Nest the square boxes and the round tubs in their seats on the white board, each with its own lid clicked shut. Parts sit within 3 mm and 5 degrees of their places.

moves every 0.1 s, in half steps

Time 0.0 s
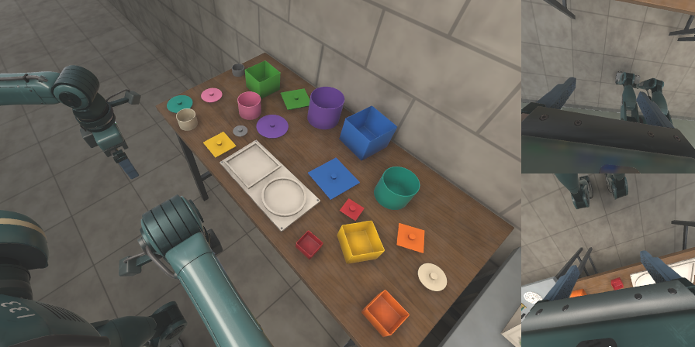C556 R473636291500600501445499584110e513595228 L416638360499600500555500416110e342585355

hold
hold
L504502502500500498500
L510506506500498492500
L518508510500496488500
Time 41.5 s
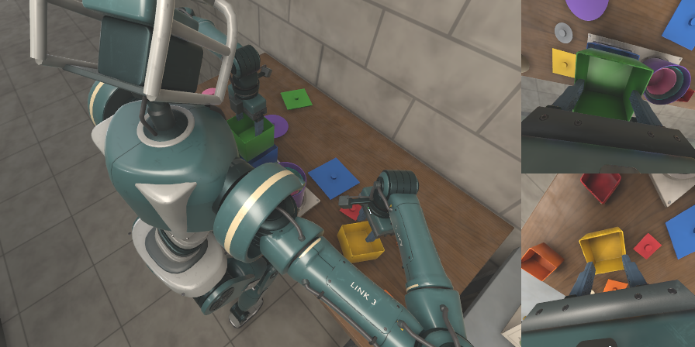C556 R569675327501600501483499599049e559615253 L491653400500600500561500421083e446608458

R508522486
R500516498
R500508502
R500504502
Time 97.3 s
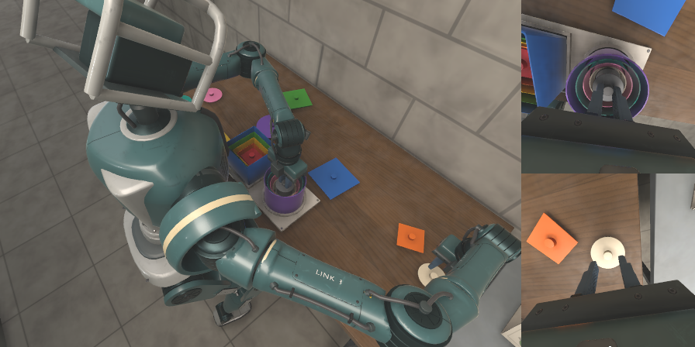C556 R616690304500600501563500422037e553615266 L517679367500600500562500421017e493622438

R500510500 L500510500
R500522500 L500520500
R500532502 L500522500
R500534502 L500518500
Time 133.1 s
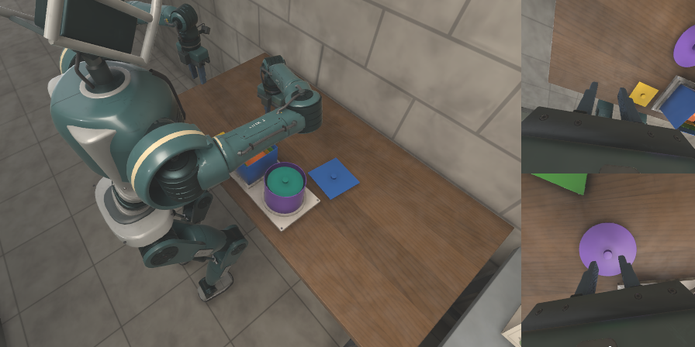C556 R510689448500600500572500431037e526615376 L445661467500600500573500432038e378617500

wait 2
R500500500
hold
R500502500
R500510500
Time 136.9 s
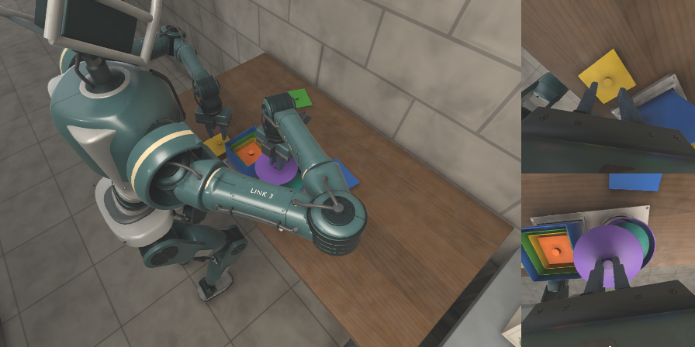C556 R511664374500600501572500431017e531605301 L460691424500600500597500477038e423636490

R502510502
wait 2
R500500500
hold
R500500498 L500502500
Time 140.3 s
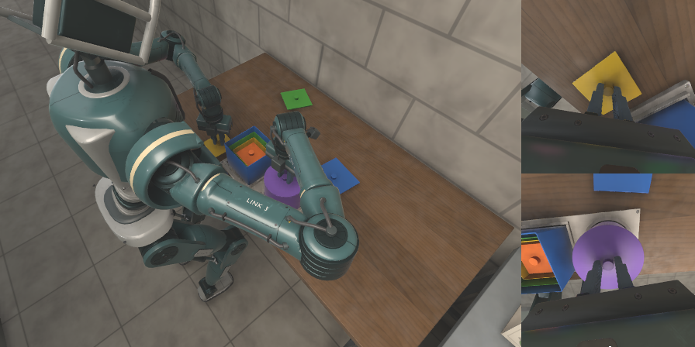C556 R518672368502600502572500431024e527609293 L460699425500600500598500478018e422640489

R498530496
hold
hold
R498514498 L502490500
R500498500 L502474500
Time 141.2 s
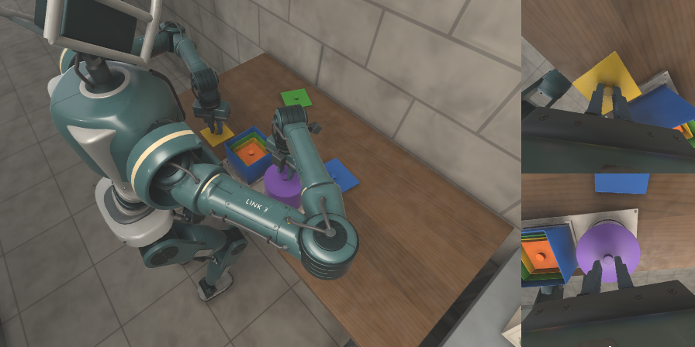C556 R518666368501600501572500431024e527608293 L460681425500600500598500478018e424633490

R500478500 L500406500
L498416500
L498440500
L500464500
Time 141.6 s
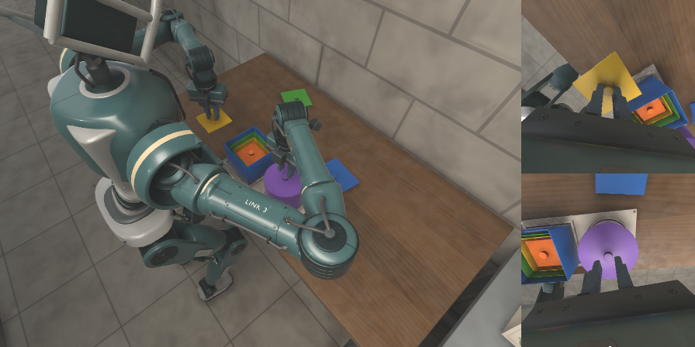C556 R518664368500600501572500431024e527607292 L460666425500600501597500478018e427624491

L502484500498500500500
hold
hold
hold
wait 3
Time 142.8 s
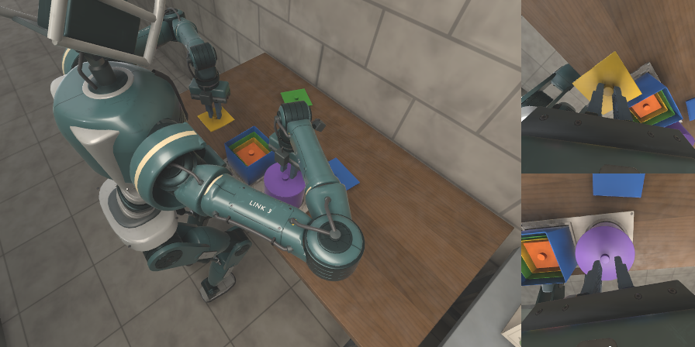C556 R521664367501600501572500431024e530607291 L463665423500600500598500478018e430623490

B517471499
B518470499
B516472500
B513476500
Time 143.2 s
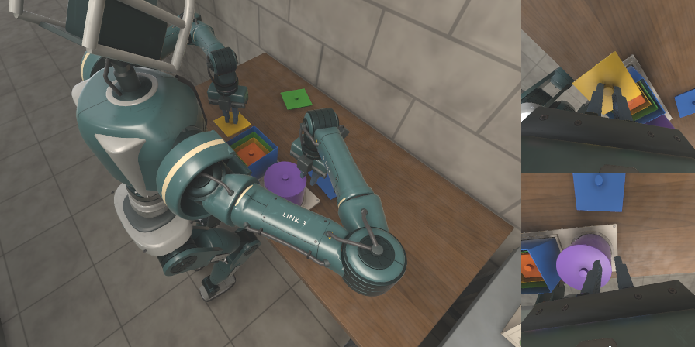C556 R535664361500600501572500431024e543607286 L478665418500600500597500478018e444623484

B510483500
hold
hold
hold
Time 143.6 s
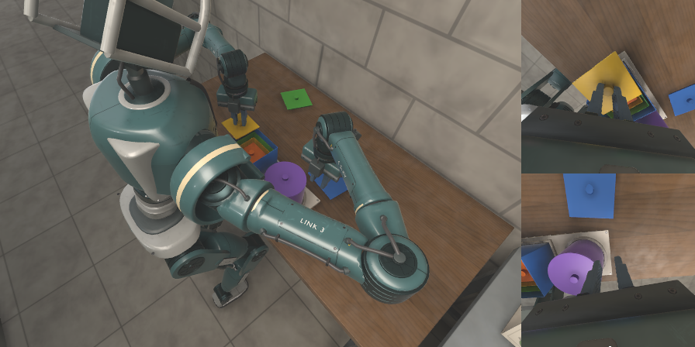C556 R539664359500600501572501431024e548607284 L482665416500600500597500478018e449623482

hold
hold
hold
hold
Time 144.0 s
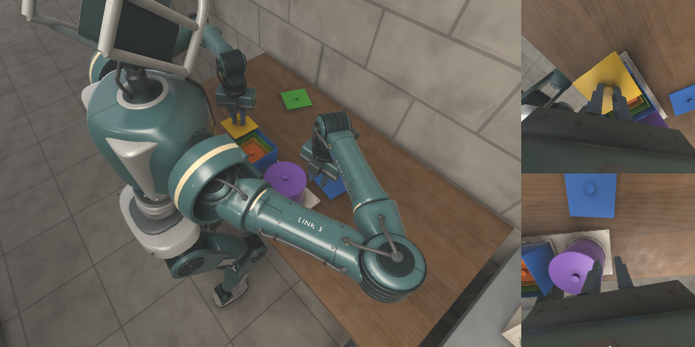C556 R539664359500600501572500431024e548607284 L482665416500600500597500478018e449623482

L504498490
L513496478500498500500e524480489
L525494459500496500500e549464471
L534494445502496500500e565472458
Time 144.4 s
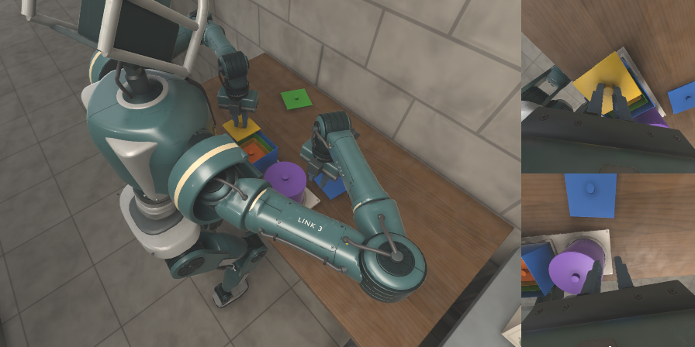C556 R539664359500600501572500431024e548607284 L485664412500600500598500479018e454619480

L536500439502496500500e565490454
L531510447500496500500
L523524463500496500500
L513534480
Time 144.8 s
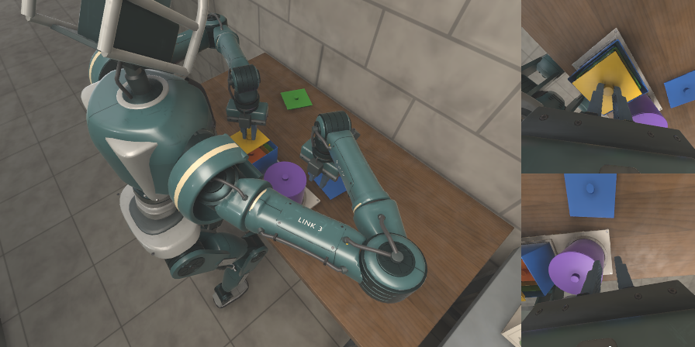C556 R539664359501600501572500431024e548607284 L491666401499600501598501482018e466619470

L504530492
L500520498
L500512502
L500508502
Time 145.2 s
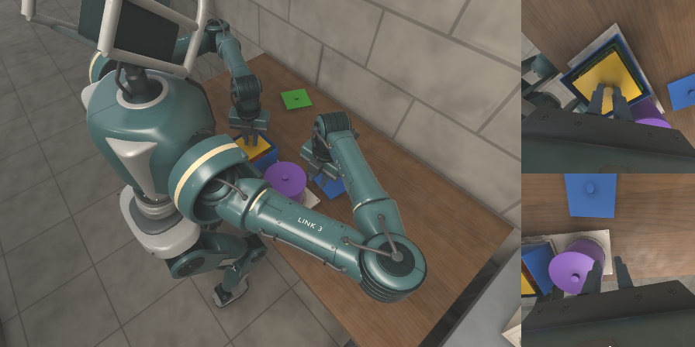C556 R539664359500600501572500431024e548607284 L492671400499600501598501482018e466621470

L500504500
hold
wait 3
L498498500
hold
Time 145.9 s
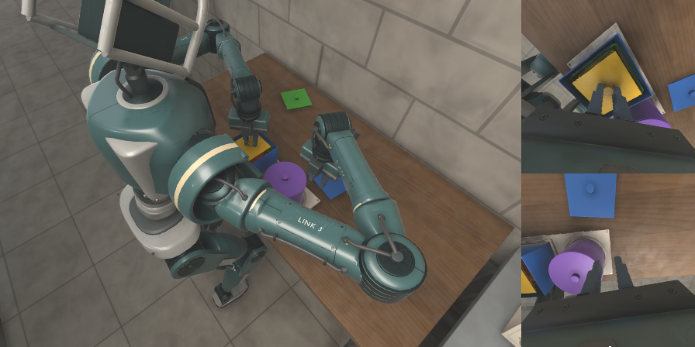C556 R539664359500600501572500431024e548607284 L491672400499600501598501482018e466622470

hold
hold
L500510502
L500520502
L500524500
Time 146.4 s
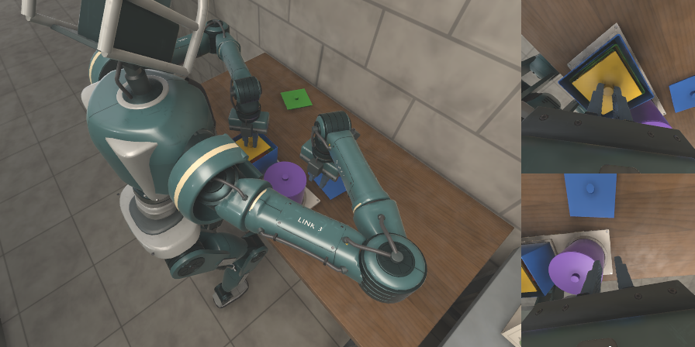C556 R539664359500600501572500431024e548607284 L491674400499600501598501482018e466623470

L500518500
L500512500
L500508500
hold
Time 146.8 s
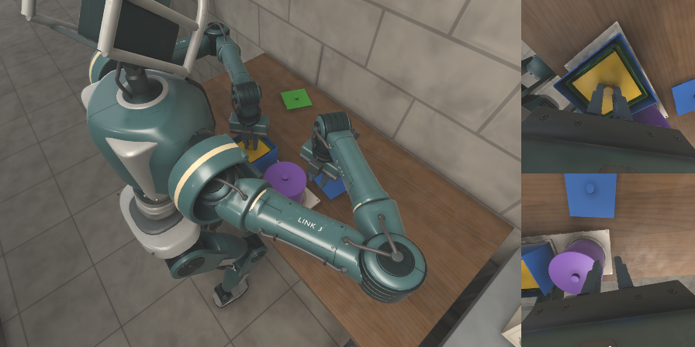C556 R539664359500600501572500431024e548607284 L491677400499600501598501482018e465624470

hold
hold
L500502500
L500504500
L500508500
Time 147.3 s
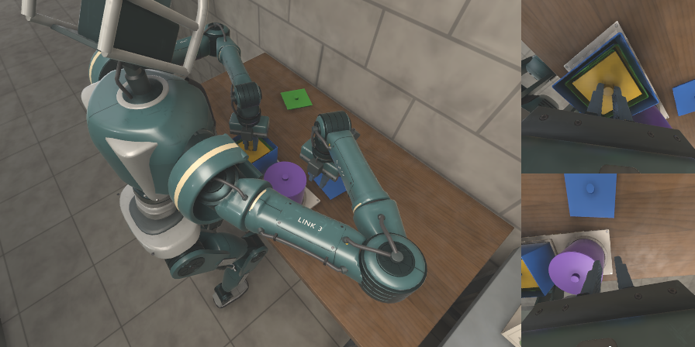C556 R539664359500600501572500431024e548607284 L491677400499600501598501482018e465625470

L500508500
L500506500
L500504500500500500510
L500504500500500500507
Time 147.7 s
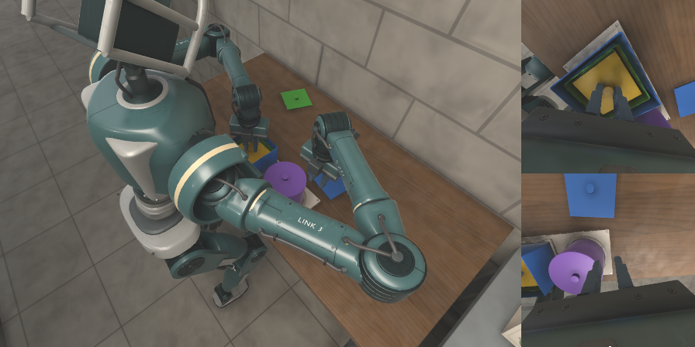C556 R539664359500600501572500431024e548607284 L491679400499600501598501482024e465625470

hold
L500502500
L500504500
L500512502
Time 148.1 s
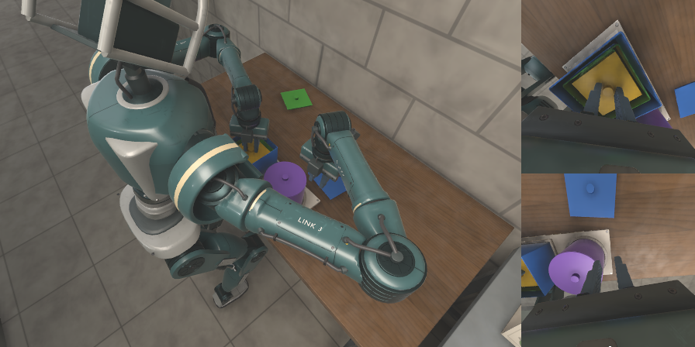C556 R539664359500600501572500431024e548607284 L491679400499600501598501482025e465626470

L500518502
L498524502
L498530502
L498530504
hold
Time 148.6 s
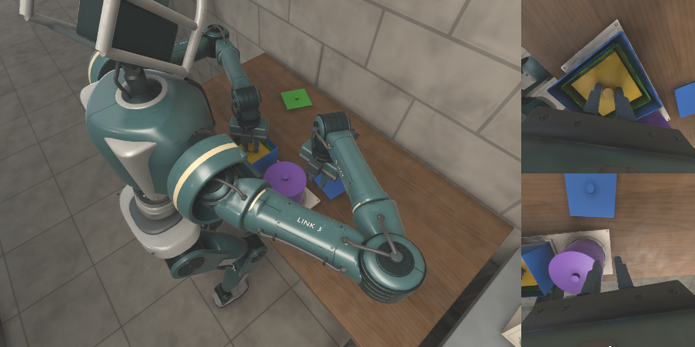C556 R539664359501600501572500431024e548607284 L491680400500600500598500482024e465626470

hold
L498514502
L500498500
L500484500
L500466500
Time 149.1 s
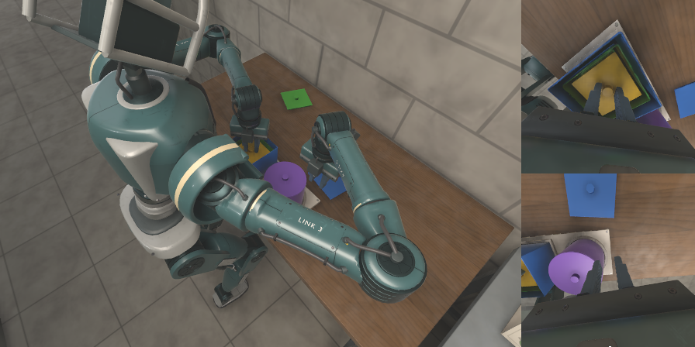C556 R539664359500600501572501431024e548607284 L491679400499600501598501482025e465626470

L500444502
L504430508500498500513
L513440526500494500500
L523460547500492500500
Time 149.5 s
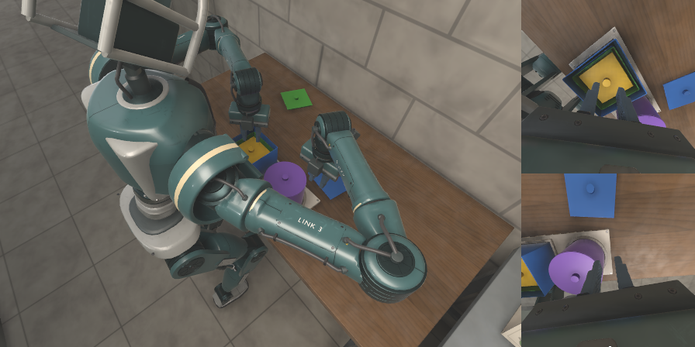C556 R539664359500600501572500431024e548607284 L493666402499600501599501484036e465619471

L536488571500488500500
L546510589500484500500
L549524599500482500500
L549528599500482500500
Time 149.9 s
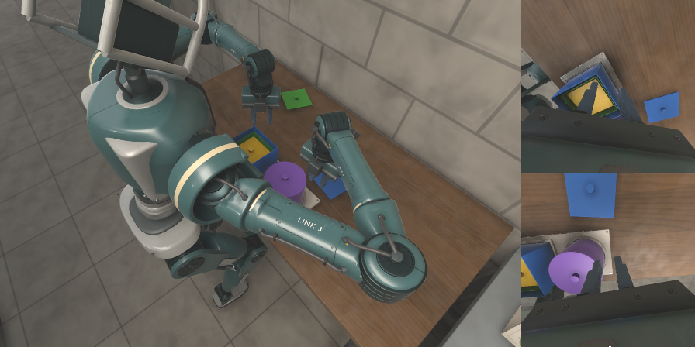C556 R539664359500600501572500431024e548607284 L502667420499600500600501494038e456619478

L551528597500484498500
L551526597500484498500
L551526599500482500500
L549528599500482500500
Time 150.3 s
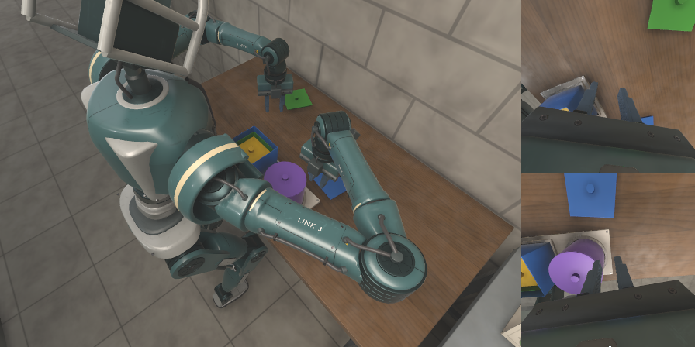C556 R539664359500600501572500431024e548607284 L513673440499600500600501507038e450621482

L549528597502484498500
L551526597502484498500
L551526597500482498500
L551528595500482500500
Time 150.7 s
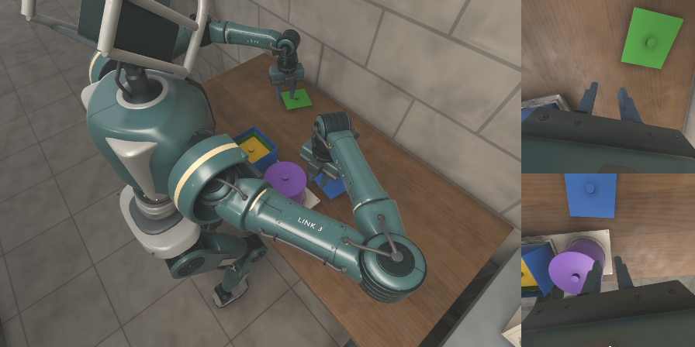C556 R539664359500600501572500431024e548607284 L523678461500600500598501520038e451623481

L551528595500484500500
L549530593502484498500
L544532581502486498500
L536532563500488498500
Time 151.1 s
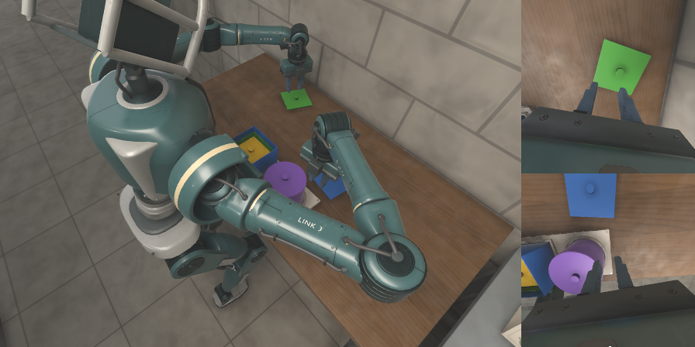C556 R539664359501600501572500431024e548607284 L533685481499600500595501531038e459625475

L523530535
L510524510
L504518498
L502510498502500500500
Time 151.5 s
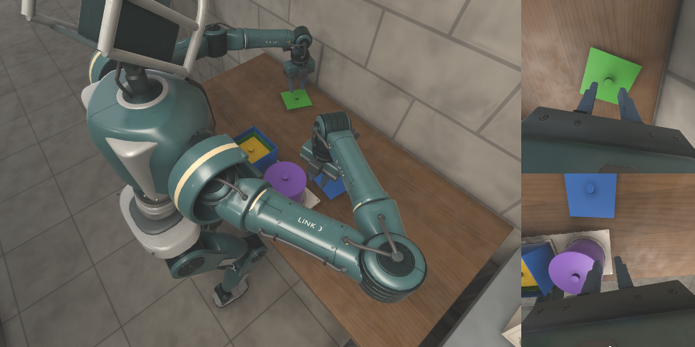C556 R539664359501600501572500431024e548607284 L536690486500600499594500534038e463627472

hold
hold
hold
L502510500
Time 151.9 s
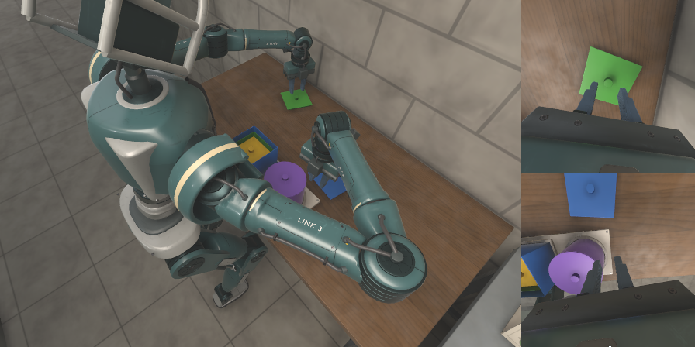C556 R539664359500600501572500431024e548607284 L536691486500600500594500534038e463627471

L502522498
L502532498
L500536500
L500530500
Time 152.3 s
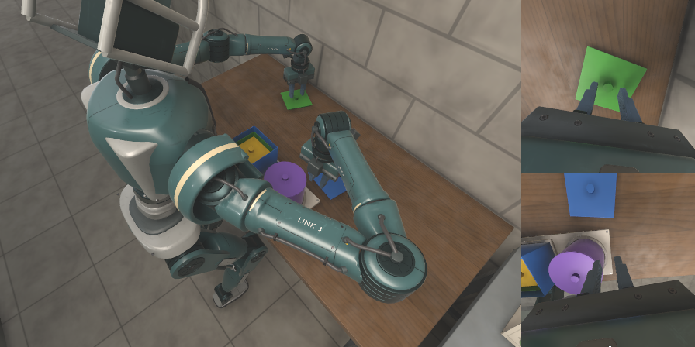C556 R539664359500600501572500431024e548607284 L537698485500600500594500534038e464630470

L500520500500500500475
L500510500
L500506500
hold
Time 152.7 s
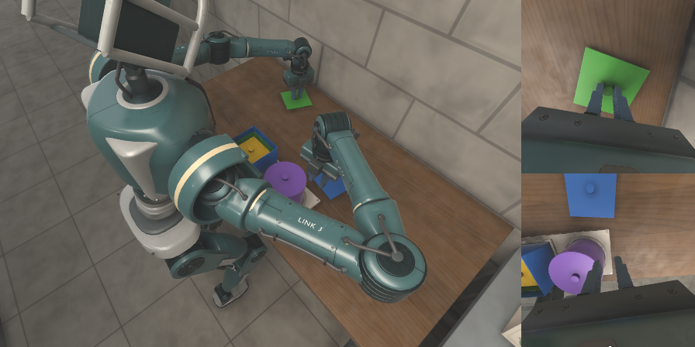C556 R539664359500600501572500431024e548607284 L537700485500600500594500534018e465631469

hold
hold
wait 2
R506506508500502500500 L500488500
R515514518500506500513 L500470498
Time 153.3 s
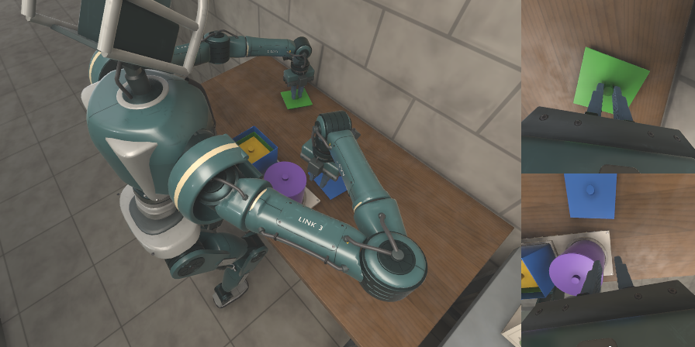C556 R540665360500600501571500430025e548607284 L537698485500600500594500534018e465631469

R531528537500510500500 L494442490500504500500
R543540553500514500500 L489424476500510500500
R550548565500518500500 L475420453500518500500
R556552570500520500500 L464428433500526500500
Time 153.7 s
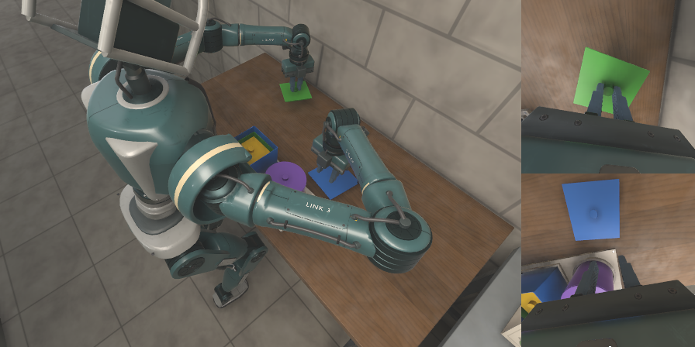C556 R549674372500600501563501422037e554608295 L533683478500600501597500525018e459625475

R556554570500520500500 L456444417498530500500
R554554568500518498500e522512575 L453456409498534502500
R544552557500514498500e514510564 L451466405498536502500
R533546541502512498500 L451470405500536502500e482492511
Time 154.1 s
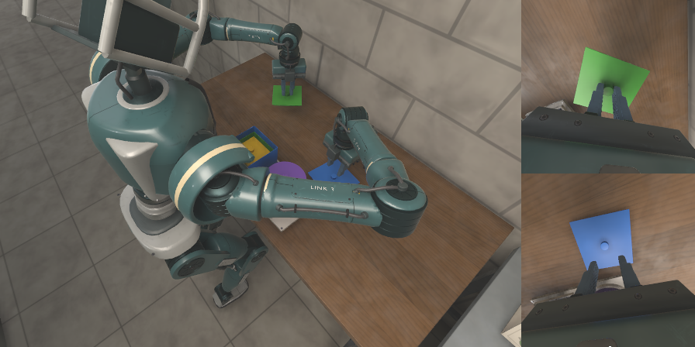C556 R560685385500600500553500415037e559610311 L523674459501600500600499500018e451621481

R517534522e505514524 L451474403500538502500e492490506
R506522508 L453470401498538500500e498484502
R500518500500500500500 L449476401498538502500
R502508500 L451472403498536502500
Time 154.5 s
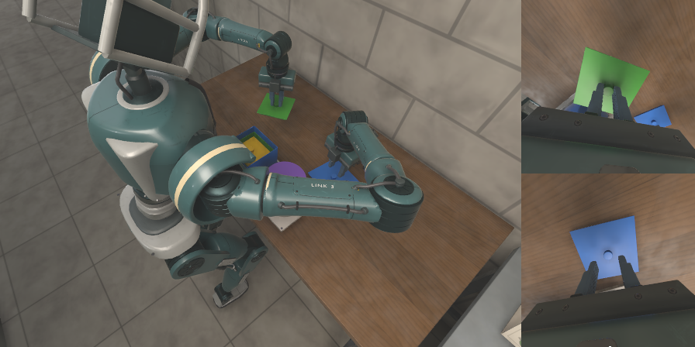C556 R561689387500600501552500414037e559613314 L512668439500600500596500473018e450619482

R500504500 L451472401498536502500
R500502498 L451474401500538502500
L451474403500538500500
L451476403498536500500
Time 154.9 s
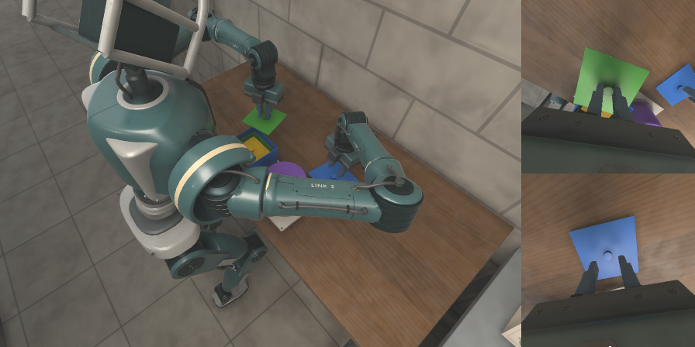C556 R561690386500600501552500414037e559613314 L501662418500600500585500448018e455616479

L451484403498536500500
L455494407500536502500
L464510429500528502500
L475524451500518500500
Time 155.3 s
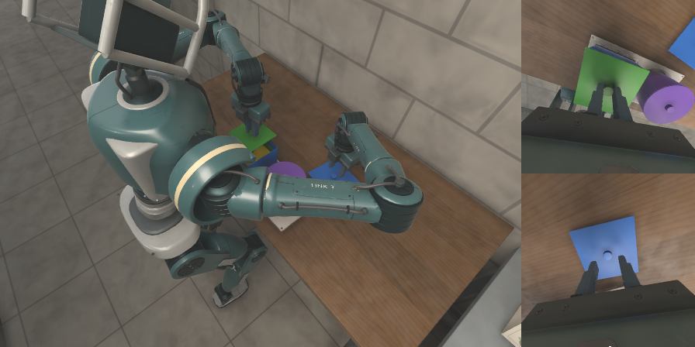C556 R561690386500600501552500414037e559613314 L492662401500600500571501430018e465615471

L489530478498508500500
L496528492
L500520500
L500512500
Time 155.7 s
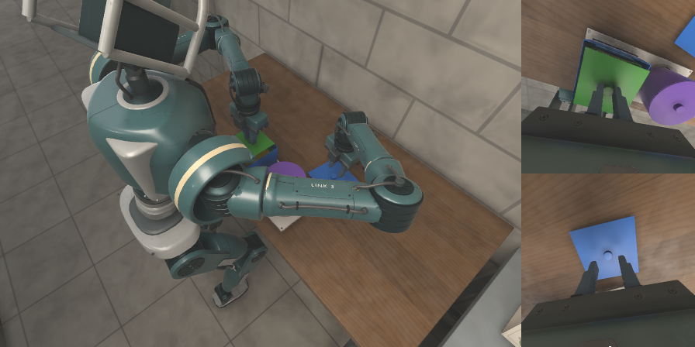C556 R561690387500600501552500414037e559613314 L491667399500600500570500429018e466619470

hold
hold
hold
R500510500 L500510500
R498522500 L500520500
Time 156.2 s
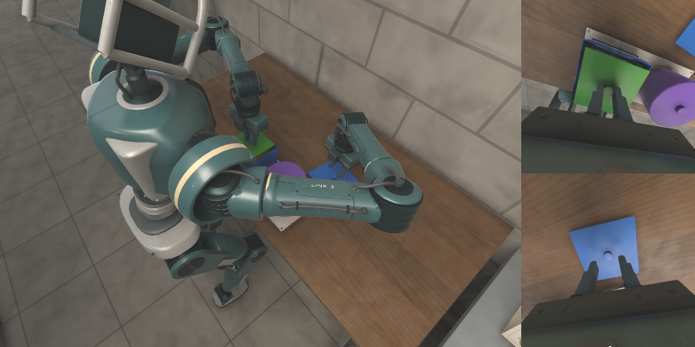C556 R561691386500600501552501414037e559613314 L491669399500600500570500429018e466619470

R498532500 L500522502
R500534500 L500518502
R500528500 L500512500
R500520500500500500475 L500508500
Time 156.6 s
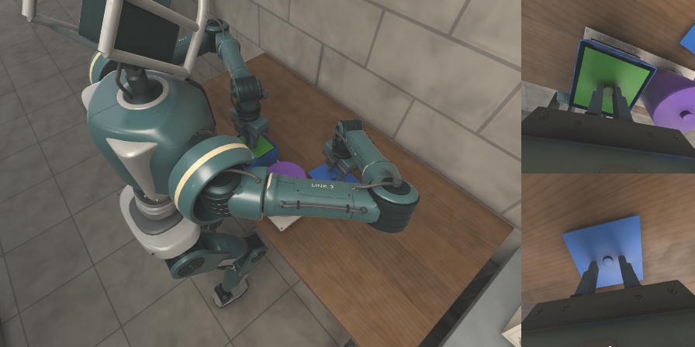C556 R561697386500600501552500414037e559616315 L491673400500600500570500429018e465622470

R500510502
R500506502
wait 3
R500502498500500500495
L500502500
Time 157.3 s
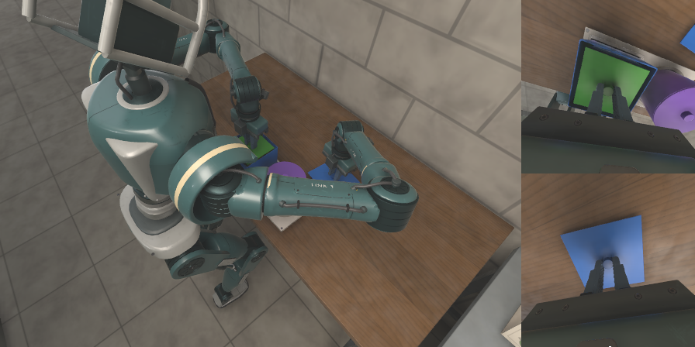C556 R561698387500600501552500414017e559617316 L491673400500600500570500429018e465622470

L500504498
L500506498
L502506500
L502506500
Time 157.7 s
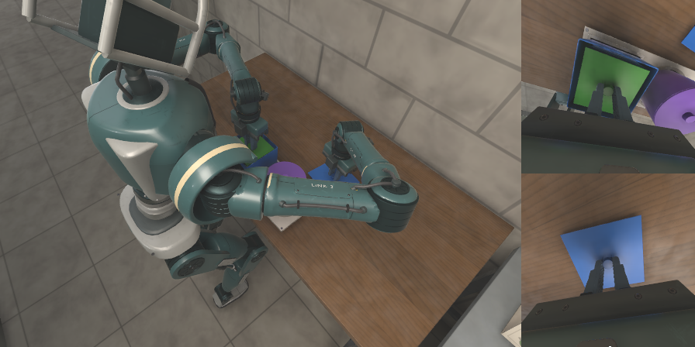C556 R561698387500600501552500414017e559617316 L491674399500600500570500429018e465622470

L500504500
L500504500500500500510
L500504500500500500507
L500504500
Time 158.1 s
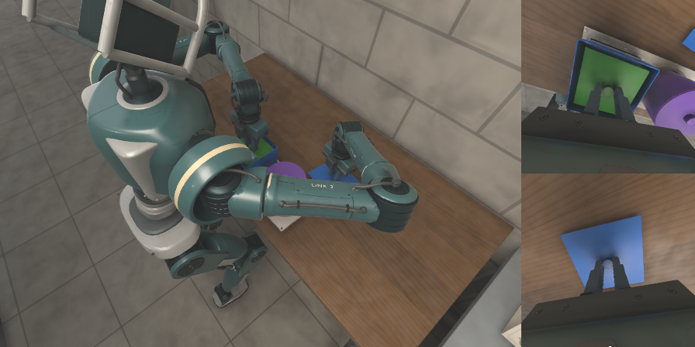C556 R561698387500600501552500414017e559617316 L491675399500600500570500429025e465623470

L500504500
L500508500
L500516500
L500520502
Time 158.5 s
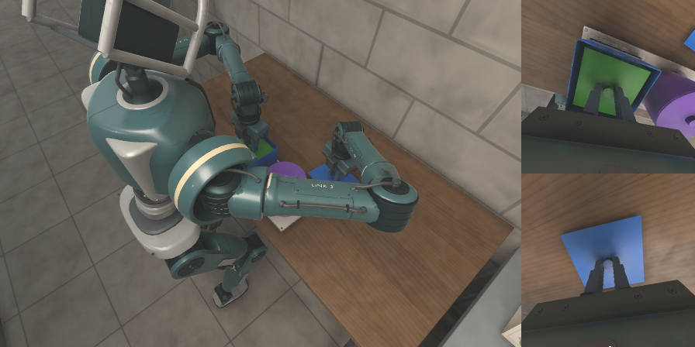C556 R561698387500600501552500414017e559617316 L491676399500600500570500429025e465624470

L498528502
L498530502
R502502502 L498532502
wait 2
R502490502 L500516500
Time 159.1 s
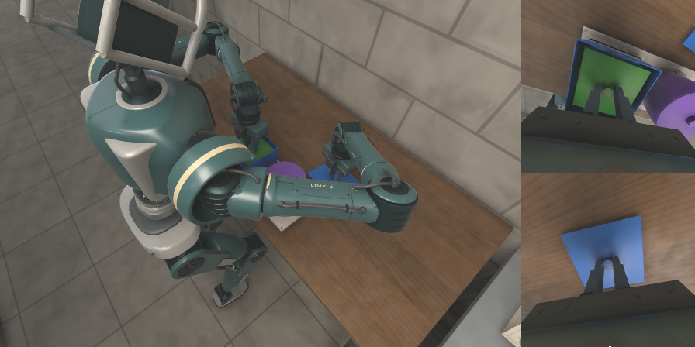C556 R561698386500600501552500414017e559617316 L491676399501600500570499429025e465624470

R502472502 L500500500
R502440502 L500486500
R498414500 L498468502
R486400502e496452488 L494448512
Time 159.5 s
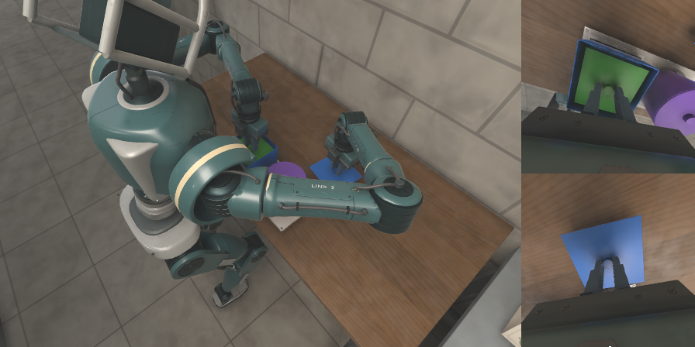C556 R561687387501600501552500414017e559613313 L491673400500600499570500429025e465622470

R468402503500498500500 L487438528500500500540
R444414506500496500500 L477442553500500500540
R424430508500494502500 L466456577500500500540
R408450511498494502500 L457474593500500500540
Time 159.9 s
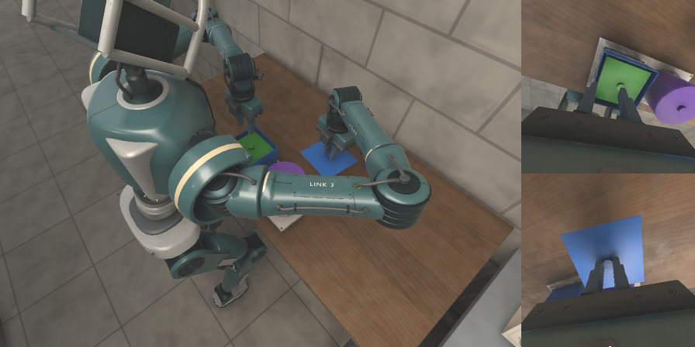C556 R550669388500600501554501416017e558604313 L487662410500600499570500429042e456616478

R400466511498494500500 L455488601500500500540
R396476511500494500500 L455496603502500500540
R394480511500494502500e499474550 L455500603502500500540
R394484511500494502500 L453502603500500502540
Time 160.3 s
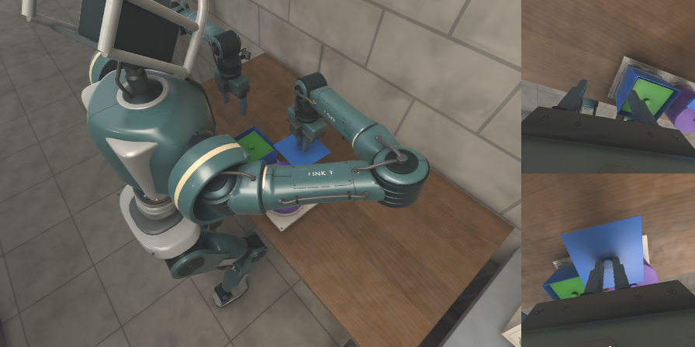C556 R528663390500600501558501418017e558599322 L478660432500600500570500429078e431616490

R392486511500494500500 L453504603500500502532
R392490511500494500500 L455504599
R398494509500494502500 L462502589
R416504508500496502500 L470500567
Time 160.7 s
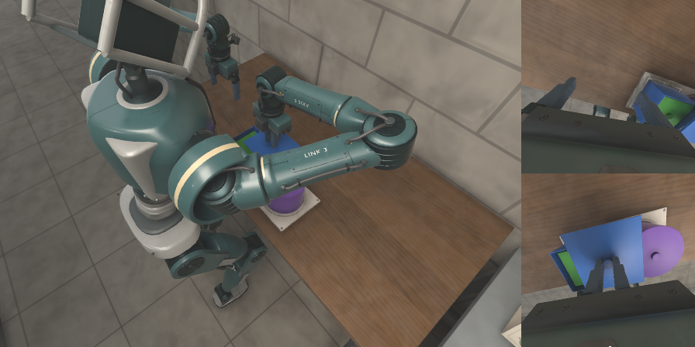C556 R505661393500600501561500421017e556595338 L468660453500600499570500429110e406617492

R440514506 L481500541
R470520503500498502500 L493500520
R490522500
R500518500 L500500500
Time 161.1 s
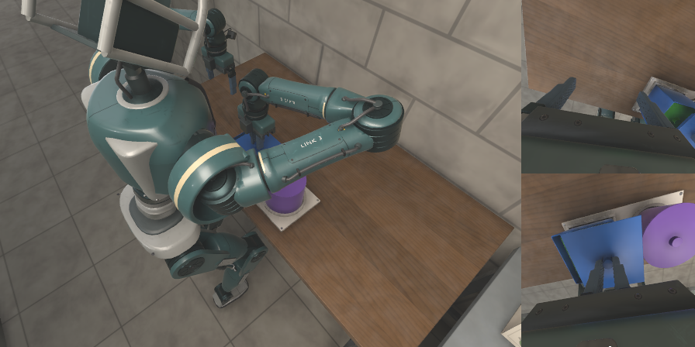C556 R497664393500600500562501422017e555596346 L466660458500600500570500428110e400617491

R500510500
R500504500
hold
hold
